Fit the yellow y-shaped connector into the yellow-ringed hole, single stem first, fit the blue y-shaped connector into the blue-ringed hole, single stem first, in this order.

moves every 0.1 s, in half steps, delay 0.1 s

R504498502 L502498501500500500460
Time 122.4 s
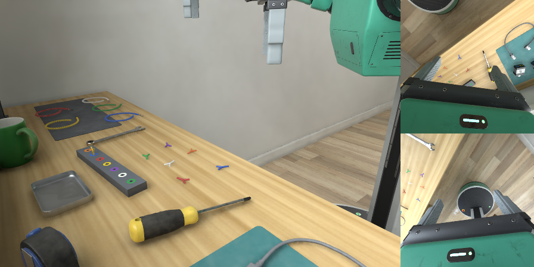C522 R494499472499600499516501599110e540459552 L527518371500600500484500401110e585482300

L494502503500506500460
L483508507500514500460
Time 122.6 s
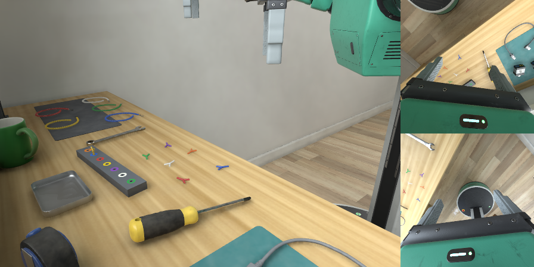C522 R494499472500600499516501599110e540459552 L527518371500600500484500401093e585482300

L468514510500524500460
L457518514500532500466
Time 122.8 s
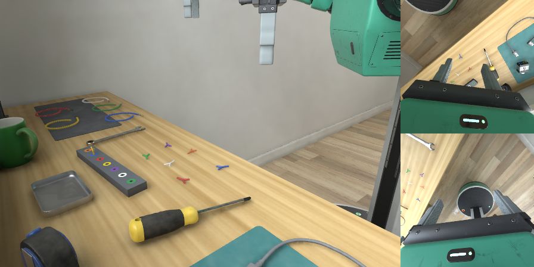C522 R494499472500600499516501599110e540459552 L525520372500600500477500403053e584480301

L450520514500536500500e458474516
L450522514499538502500e455486517
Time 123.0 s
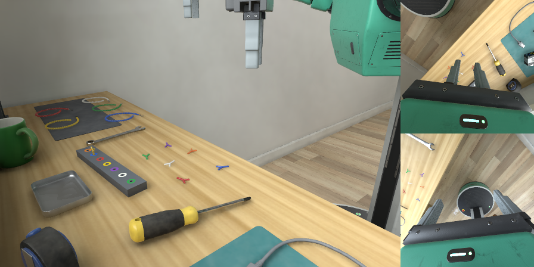C522 R494499472500600499516501599110e540459552 L519522373500600500465500406030e581477302

L450522514499538502500
L450520514502538501500
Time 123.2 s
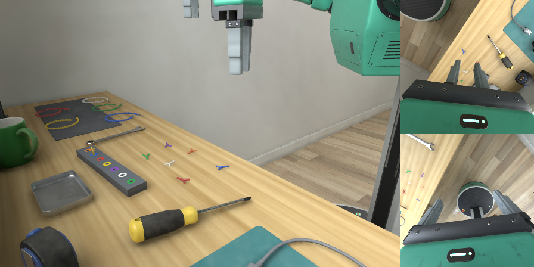C522 R494500472500600499516501599110e540459552 L514525375500600500452500412030e576475304

L450520514502538501500
L450522514499538502500
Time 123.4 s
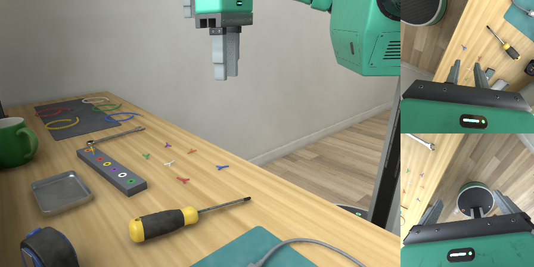C522 R494499472500600499516501599110e540459552 L508527376501600501440501420030e572473306

L448520514499538502500
L448520514500538500500
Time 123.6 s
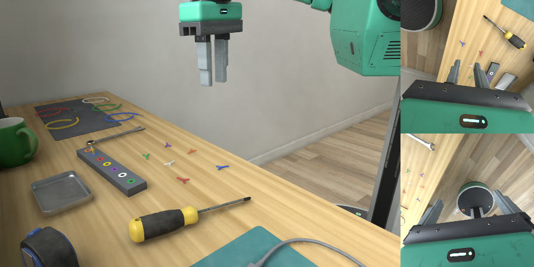C522 R494499472499600499516501599110e540459552 L502530378500600500429500429030e567471308

L450520514500536500500
L450520514501536503500e458486528
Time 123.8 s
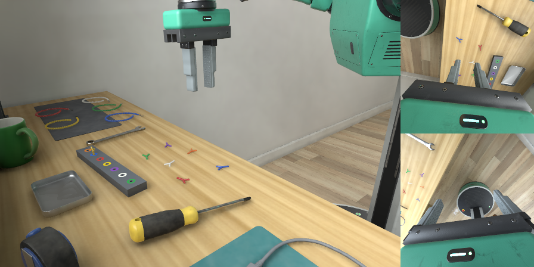C522 R494499472500600499516501599110e540459552 L498532379501600500422501437030e562470311

L450520514501536503500
L448520514499538502500
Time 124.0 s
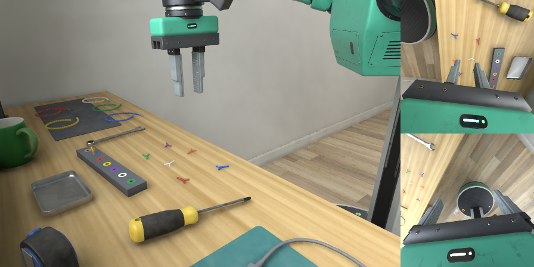C522 R494499472500600499516501599110e541459552 L492534380501600500415501448030e558469314

L447522515500538500500
L450520514500536500500
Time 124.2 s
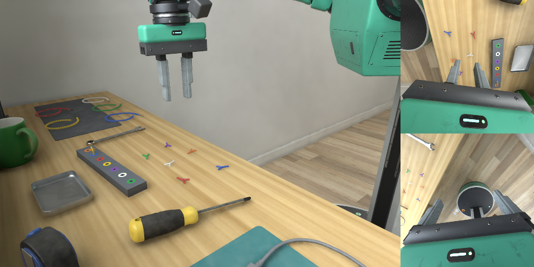C522 R494499472499600499516501599110e540459552 L487537382500600500408500461030e554468317

L450520514501536503500
L450520514501538503500e459500535
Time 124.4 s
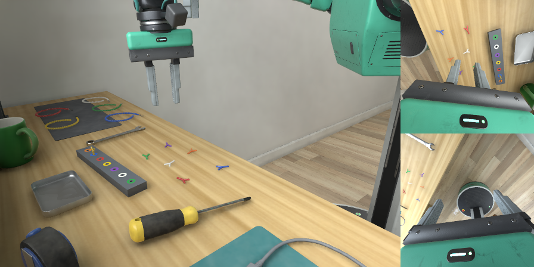C522 R494500472500600499516501599110e541459552 L479540384501600500403501477030e549468321

L450520514500538500500e457500539
L448518514500536500500e456504541
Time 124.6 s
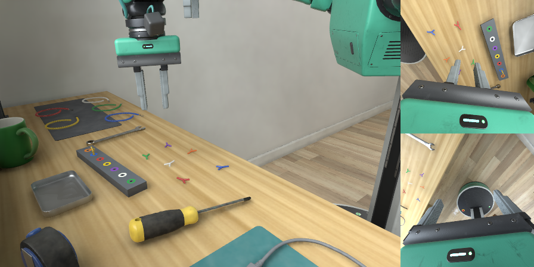C522 R494499472499600499516501599110e541459552 L474542385500600500400500491030e545468324

L448520514499536502500
L450520514499536502500
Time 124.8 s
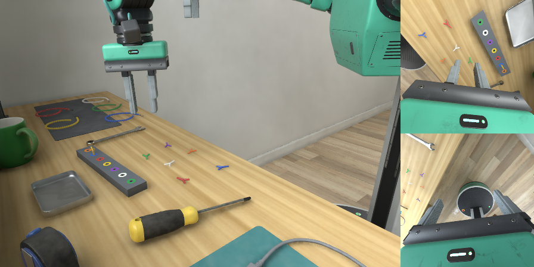C522 R494499472500600499516501599110e541459552 L468545386501600500400501504030e541469328

L450520514499538502500
L450520514502538501500
